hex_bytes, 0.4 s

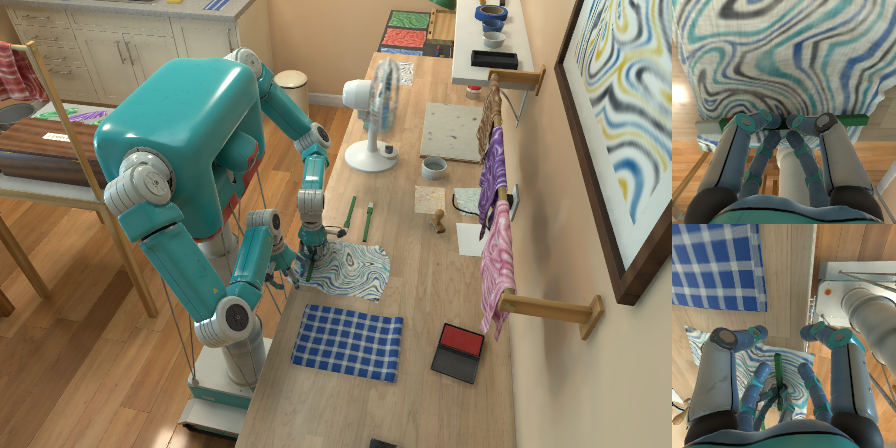R -130 1026 861, 26 96 -5, -51 18 84, 49, tips 0 -31 123, 31 0 123, 0 31 123, -32 0 123. L -74 1073 999, 0 100 0, 55 0 -84, 13, tips 0 13 122, 14 0 122, 0 -14 122, -13 0 122. Base. Camera 2011, 0 69 73, 100 1 0

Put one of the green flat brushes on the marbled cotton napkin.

8008008008008008009B68008008008008008008008008008008008007FD80189F800800800FED800800800800800800800800800800800800800800800
